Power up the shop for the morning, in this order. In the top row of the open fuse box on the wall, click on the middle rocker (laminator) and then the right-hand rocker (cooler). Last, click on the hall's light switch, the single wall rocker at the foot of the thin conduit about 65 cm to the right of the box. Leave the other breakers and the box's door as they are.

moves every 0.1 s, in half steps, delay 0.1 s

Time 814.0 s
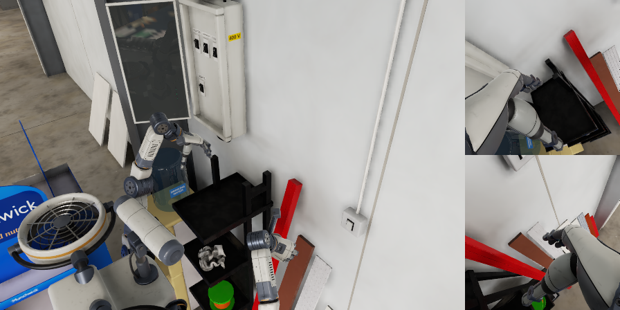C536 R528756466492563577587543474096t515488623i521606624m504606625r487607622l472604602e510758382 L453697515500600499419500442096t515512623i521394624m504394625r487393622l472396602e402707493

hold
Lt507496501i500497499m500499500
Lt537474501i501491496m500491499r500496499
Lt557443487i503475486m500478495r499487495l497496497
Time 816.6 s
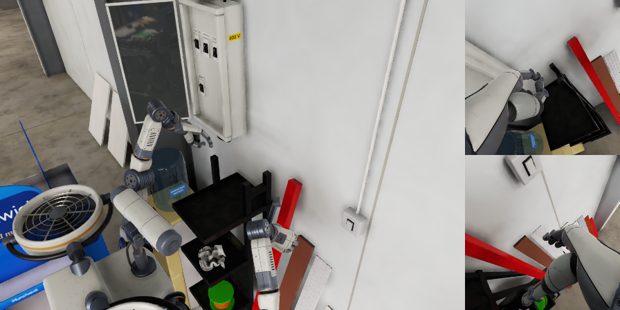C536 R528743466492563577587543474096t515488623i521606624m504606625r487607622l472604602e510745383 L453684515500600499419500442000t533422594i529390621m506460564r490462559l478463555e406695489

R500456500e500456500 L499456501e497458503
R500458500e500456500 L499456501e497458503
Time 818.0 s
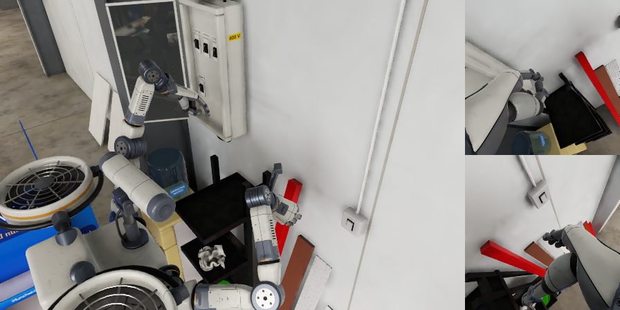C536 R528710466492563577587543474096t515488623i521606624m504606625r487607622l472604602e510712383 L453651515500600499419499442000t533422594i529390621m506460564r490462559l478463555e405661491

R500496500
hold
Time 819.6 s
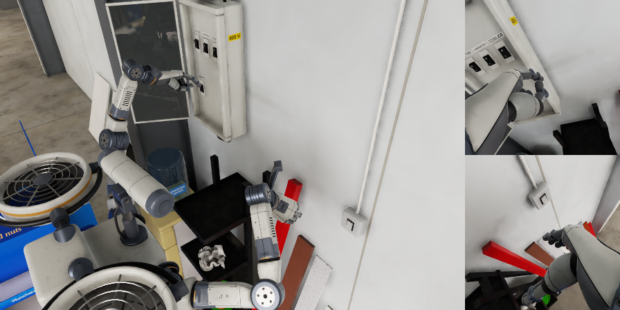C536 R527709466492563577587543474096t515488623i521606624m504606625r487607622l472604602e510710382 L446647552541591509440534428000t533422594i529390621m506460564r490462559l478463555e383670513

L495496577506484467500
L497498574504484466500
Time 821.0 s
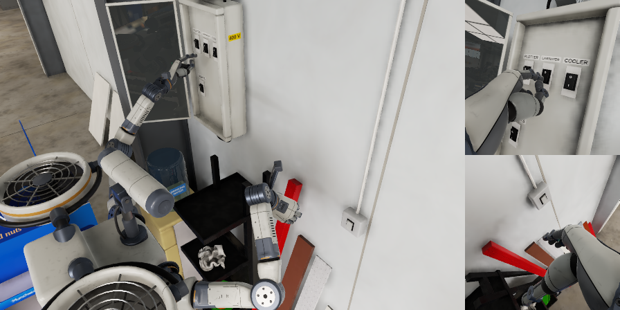C536 R528709466492563577587543474096t515488623i521606624m504606625r487607622l472604602e510710382 L453644599585529544519562424000t533422594i529390621m506460564r490462559l478463555e379693530

L521498522502490474500
L518498516502492480500
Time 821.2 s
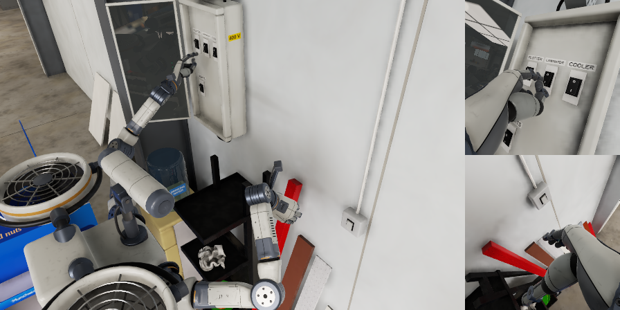C536 R528709466492563577587543474096t515488623i521606624m504606625r487607622l472604602e510710382 L456643603585519549529560426000t533422594i529390621m506460564r490462559l478463555e381693530

L510498512502494486500
L506498505500496492500
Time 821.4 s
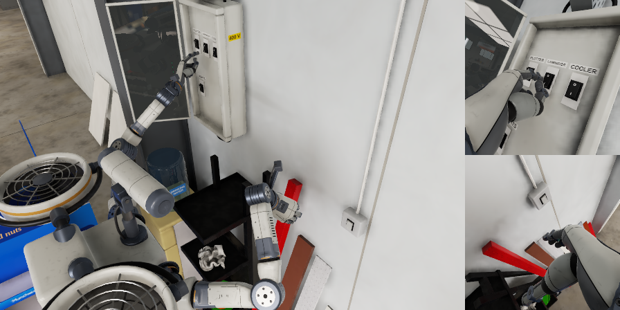C536 R528709466492563577587543474096t515488623i521606624m504606625r487607622l472604602e510710382 L458643605585512552536558427000t533422594i529390621m506460564r490462559l478463555e383694531

L501500501
hold
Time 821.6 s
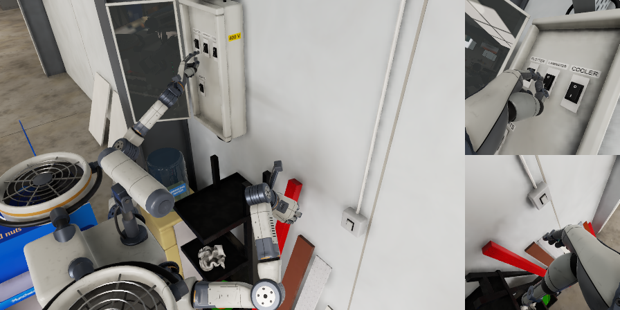C536 R528709466492563577587543474096t515488623i521606624m504606625r487607622l472604602e510710382 L459642606584509553539557428000t533422594i529390621m506460564r490462559l478463555e384694531

hold
L498508517
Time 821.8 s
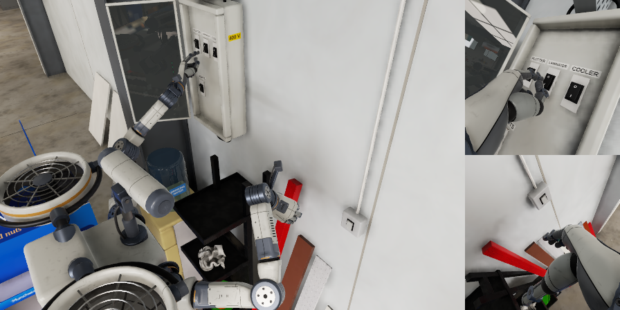C536 R528709466492563577587543474096t515488623i521606624m504606625r487607622l472604602e510710382 L459642605584509553540557428000t533422594i529390621m506460564r490462559l478463555e385694531

L497514533
L501512534
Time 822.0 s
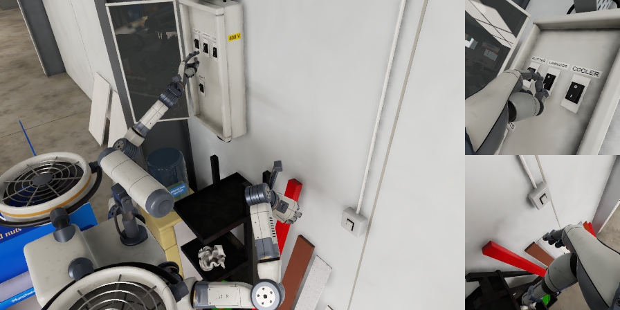C536 R528709466492563577587543474096t515488623i521606624m504606625r487607622l472604602e510710382 L459643607584509553540557428000t533422594i529390621m506460564r490462559l478463555e385694531

L508508527
L518504519
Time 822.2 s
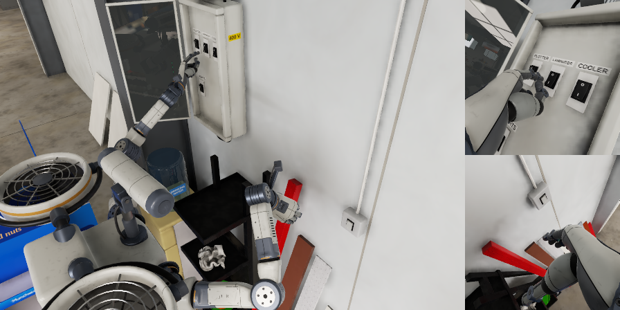C536 R528709466492563577587543474096t515488623i521606624m504606625r487607622l472604602e510710382 L459645611584509553540557428000t533422594i529390621m506460564r490462559l478463555e387694532

L525500517
L528500517
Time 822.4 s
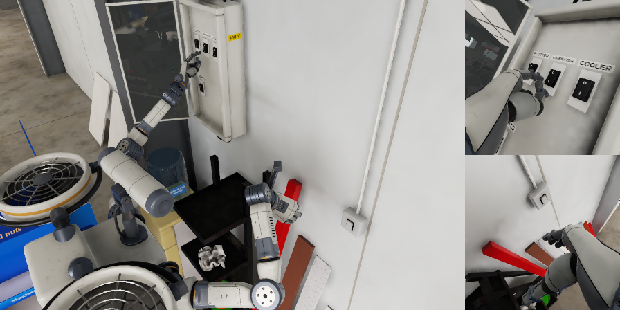C536 R527709466492563577587543474096t515488623i521606624m504606625r487607622l472604602e510710382 L460645613584509553539557428000t533422594i529390621m506460564r490462559l478463555e390694531

L520500516
L499502499
